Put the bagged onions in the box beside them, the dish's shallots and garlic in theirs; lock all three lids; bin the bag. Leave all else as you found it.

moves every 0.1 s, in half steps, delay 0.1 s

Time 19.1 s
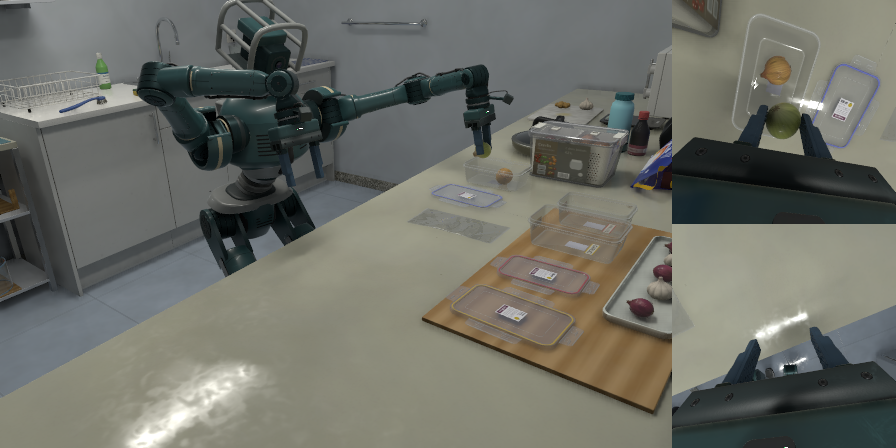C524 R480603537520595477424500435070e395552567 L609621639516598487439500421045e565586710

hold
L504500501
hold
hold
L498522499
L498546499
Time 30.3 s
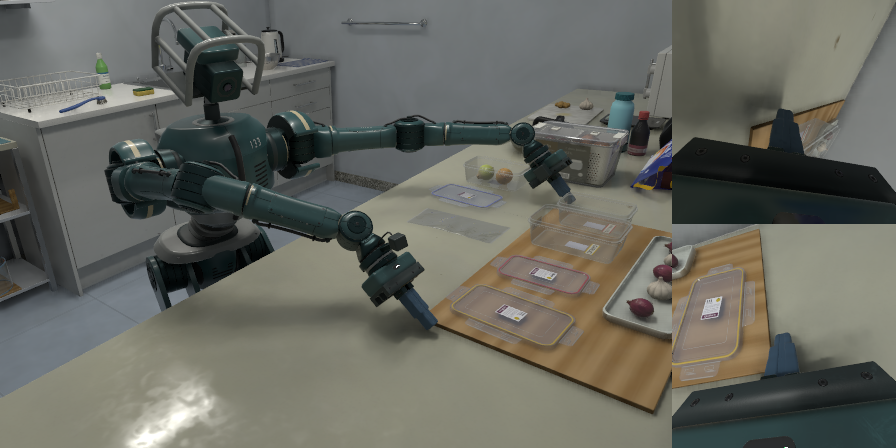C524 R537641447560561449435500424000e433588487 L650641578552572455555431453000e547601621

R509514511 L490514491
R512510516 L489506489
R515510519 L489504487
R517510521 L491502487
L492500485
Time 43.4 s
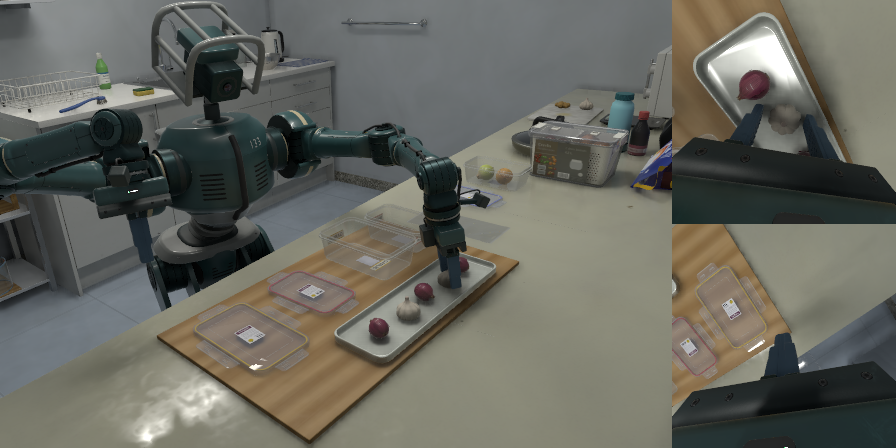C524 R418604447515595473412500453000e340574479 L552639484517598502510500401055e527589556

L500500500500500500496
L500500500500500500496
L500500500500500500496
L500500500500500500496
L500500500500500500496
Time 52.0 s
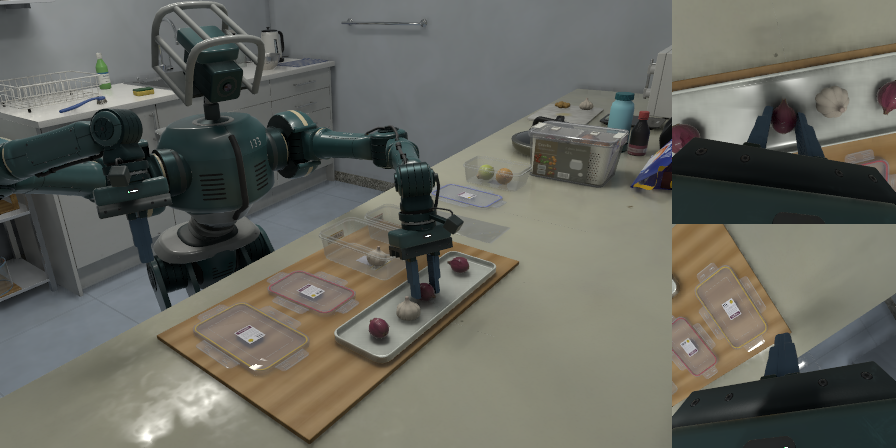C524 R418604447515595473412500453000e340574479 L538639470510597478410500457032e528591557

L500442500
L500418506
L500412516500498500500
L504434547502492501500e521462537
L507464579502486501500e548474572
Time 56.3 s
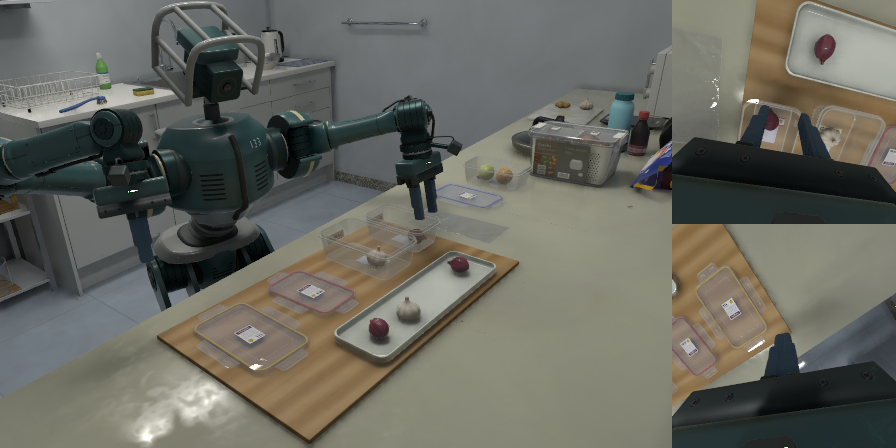C524 R418603447515595473412500453000e340575479 L547621521516598486435500424042e546584601

L539506405497494497500e477490411
L533506420
L524502444499498498500
L511502474499498498500
hold
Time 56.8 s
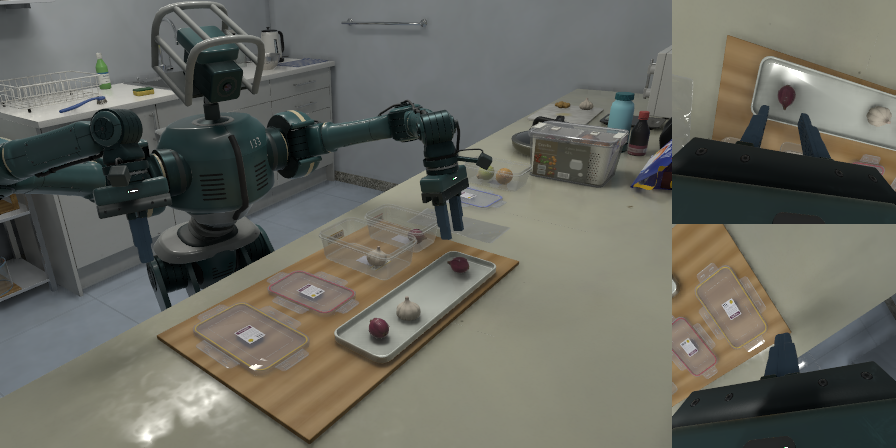C524 R418604447515595473412500453000e340574479 L556622498518597486438500421042e540583579

hold
hold
L505524495500500500512
L510546493
L514556494
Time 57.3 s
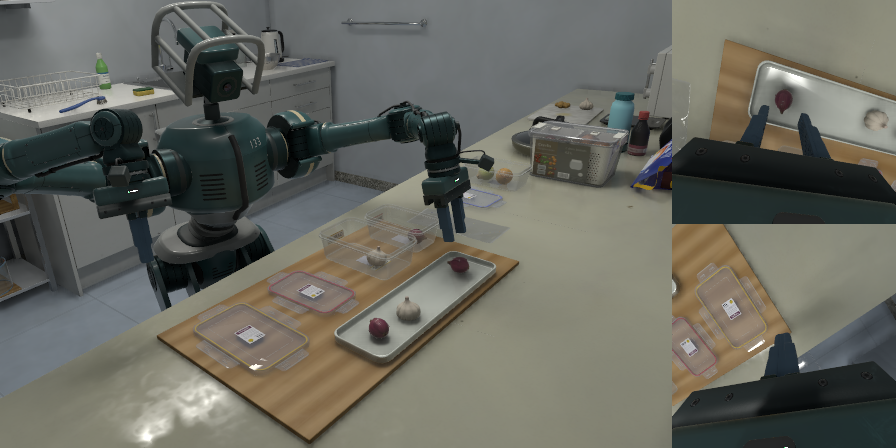C524 R418603447515595473412500453000e340574479 L557625497519597485438500421047e541585579

L514554494
L512552493
L510546493
L505528495
L502510499500498500500
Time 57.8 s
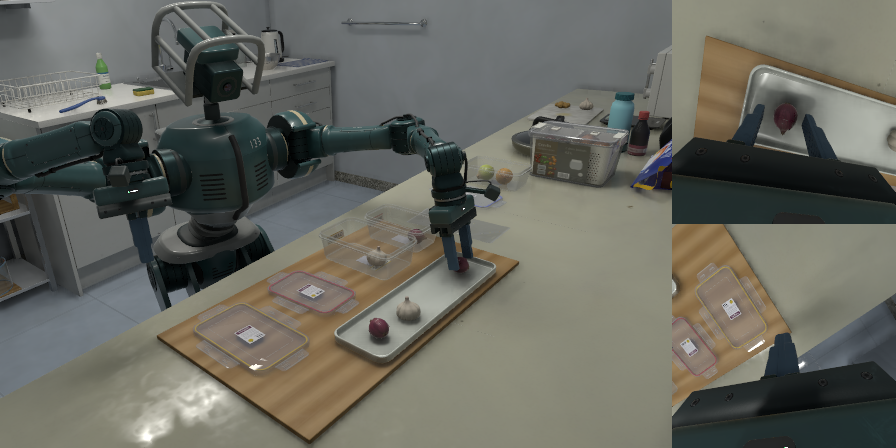C524 R418604447515595473412500453000e340574479 L560638495519597485438500421054e541590578

hold
hold
L500500500500500500496
hold
L500500500500500500496
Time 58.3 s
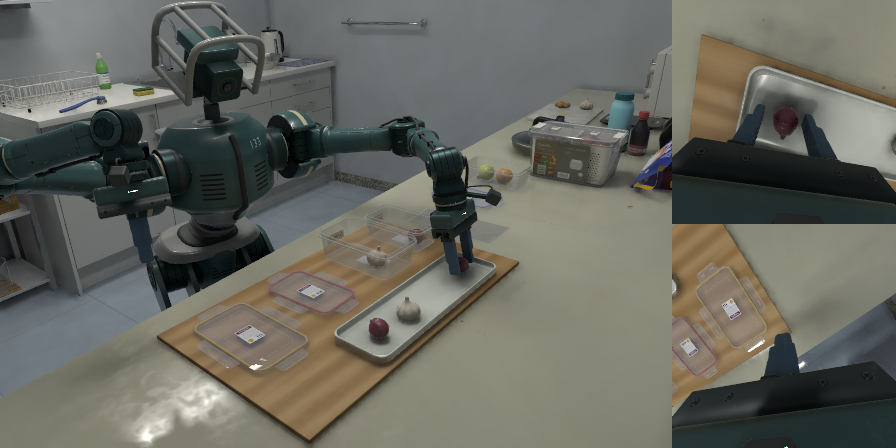C524 R418604447515595473412500453000e340574479 L560639495519597486439500421050e541591578

hold
L500500500500500500496
hold
L500500500500500500496
hold
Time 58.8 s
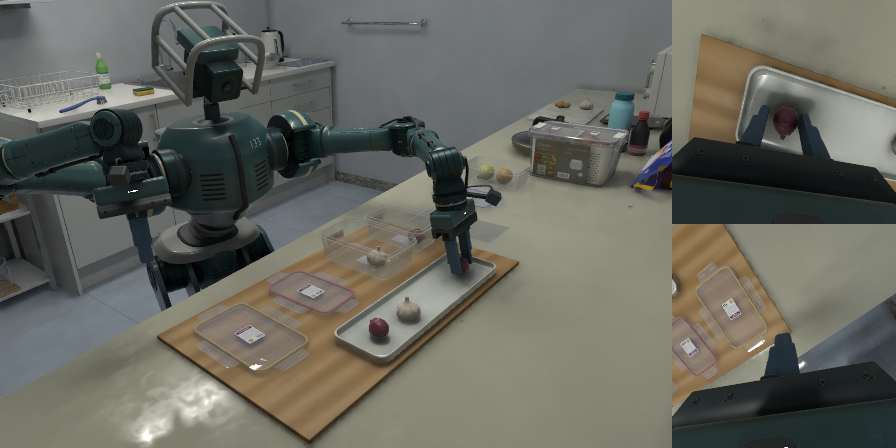C524 R418604447515595473412500453000e340574479 L560639495519597486439500421038e541591578

L500500500500500500496
hold
L500500500500500500496
hold
L500500500500500500496
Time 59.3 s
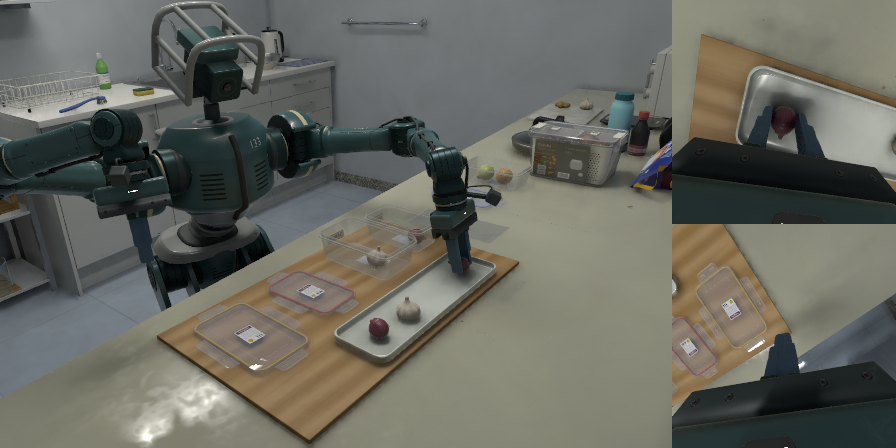C524 R418604447515595473412500453000e340574479 L560639495519597486439500421031e541591578

hold
L500494500
L500470500
L498442501e494468500
L496420505
L492414514500502500500
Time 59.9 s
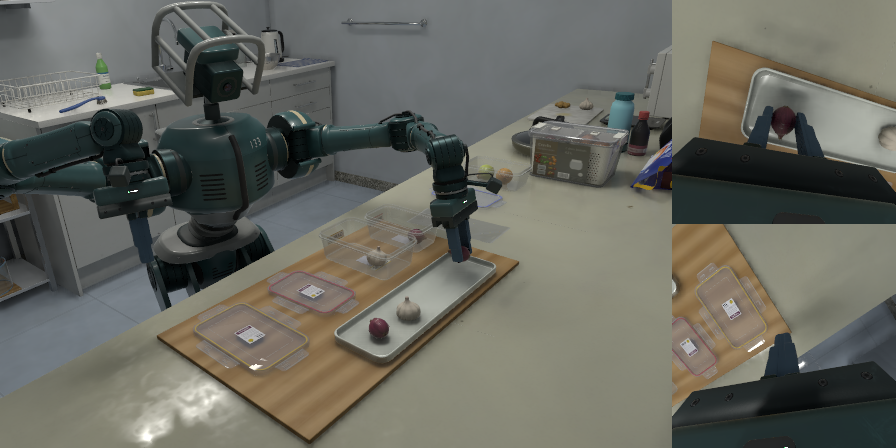C524 R418604447515595473412500453000e340574479 L560631495519597485439500421031e541588578

L476434541
L460462568502504501500
L452486582501504502500e524494579
L449500585501504502500e521498583
L449504587503504503500
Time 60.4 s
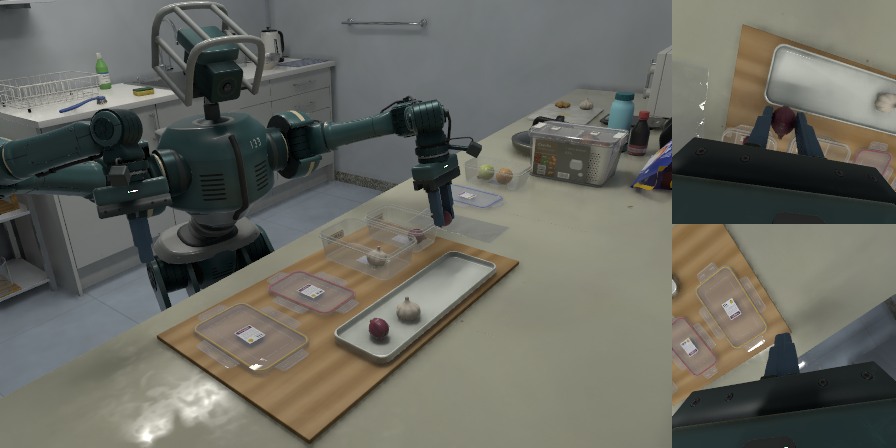C524 R418604447515595473412500453000e340575479 L551619510518597485437500423031e544582589

L449506587503504503500
L449504585501504502500
L450504584503504503500
L457504573
L467504557502502501500
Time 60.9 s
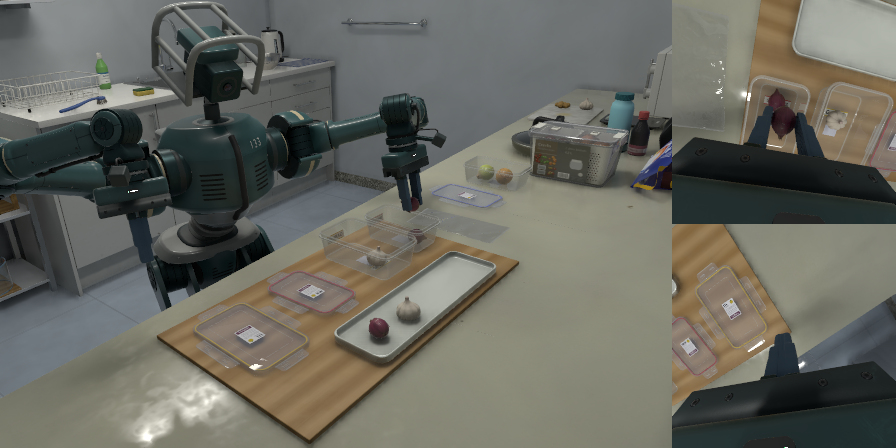C524 R418603447515595473412500453000e340575479 L538619532516598486434500425031e547584609

L481504532502502501500e498498529
hold
hold
hold
L500524500
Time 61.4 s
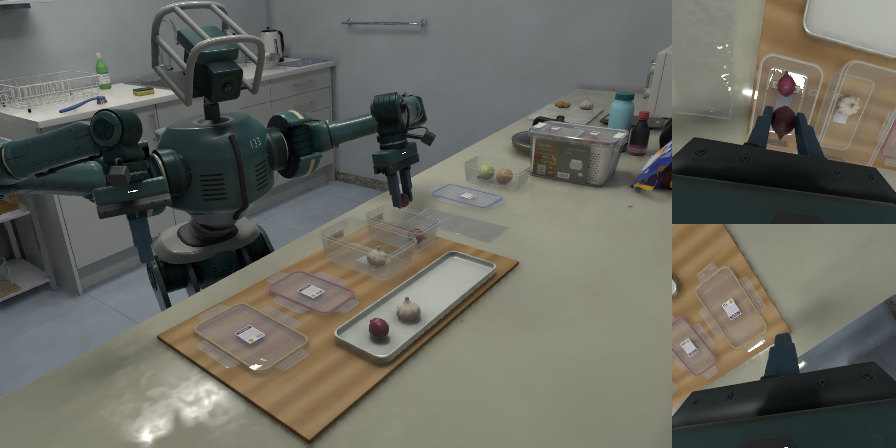C524 R418604447515595473412500453000e340574479 L534620538516598487433500426031e546584616

L501550498
L502562499
L502562499
L500558500
L500552500
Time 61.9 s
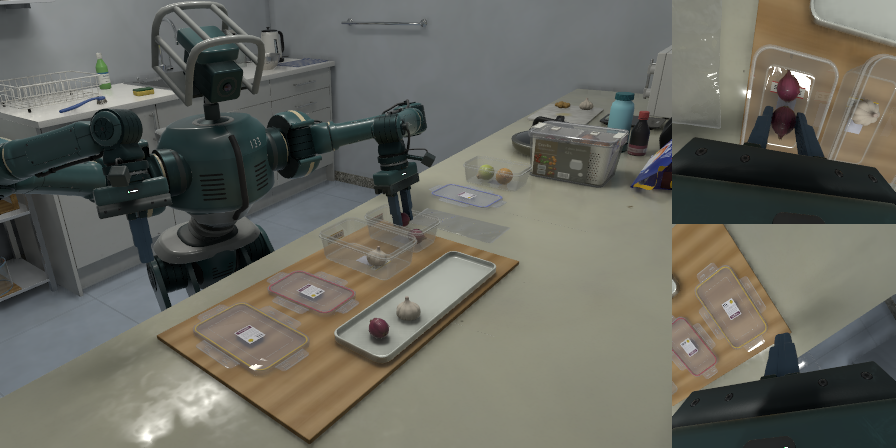C524 R418604447515595473412500453000e340574479 L535635538516598487433500426031e547590617

L500532500
L500512500
hold
hold
L500498500500500500510
hold
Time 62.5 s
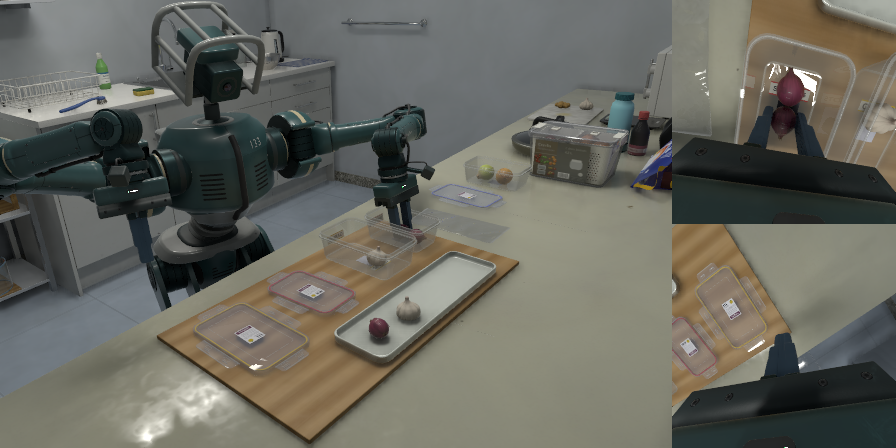C524 R418604447515595473412500453000e340574479 L535639538516598487433500426031e547592617

hold
L500500500
L500484500
L500454500
L498428493e497470489
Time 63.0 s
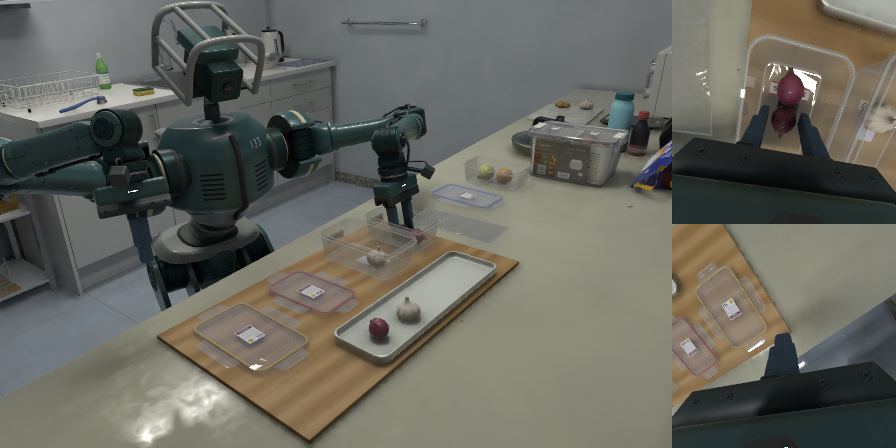C524 R418604447515595473412500453000e340574479 L535636538516598487433500426041e547590617

L497418481e495460472
L494432455498500499500
L491466423
L488492403499500498500
L485502396497500495500
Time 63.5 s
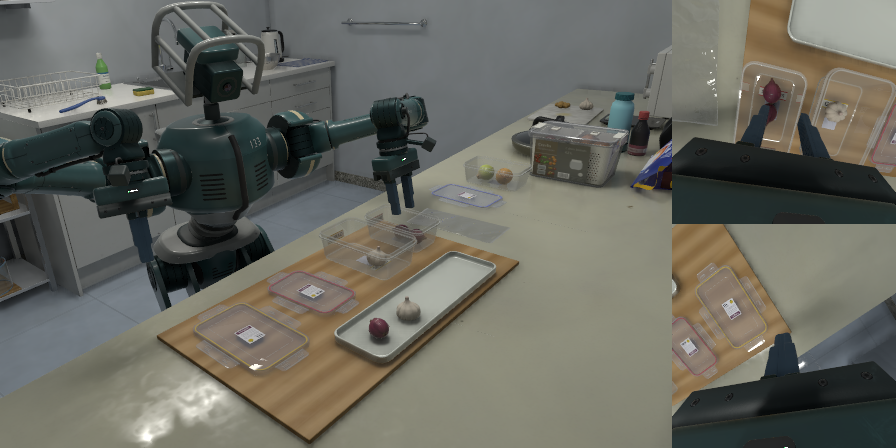C524 R418603447515595473412500453000e340574479 L534621528516598485433500426041e546583607

L485502398
L485502396497498497500
L485502396495498496500e467488410
L485504396e462490414
L487502397495500496500
